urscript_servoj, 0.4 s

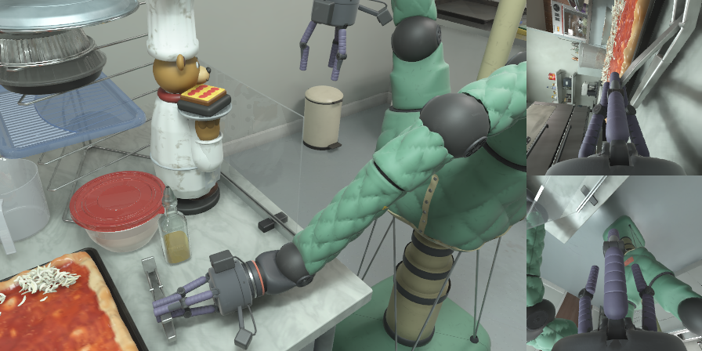R joints -26 -1 14 108 -25 68 43, 405 -112 340, 7 -7 -100, -12 -99 6, 66. L joints -1 72 18 58 -13 -51 -61, 848 29 58, 97 -23 -8, -21 -64 -74, 11. Torso joints 260. Camera 973 503 639, -47 -68 -56, -83 56 1
servoj([-0.4532, -0.0187, 0.2418, 1.8792, -0.4418, 1.1941, 0.7559]) # right
rq_move(90) # right
servoj([-0.0144, 1.2651, 0.3180, 1.0091, -0.2287, -0.8861, -1.0608]) # left
rq_move(229) # left
set_torso([0.260])

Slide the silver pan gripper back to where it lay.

servoj([-0.0245, 1.2916, 0.3156, 0.9882, -0.2151, -0.8868, -1.0686]) # left
rq_move(166) # left
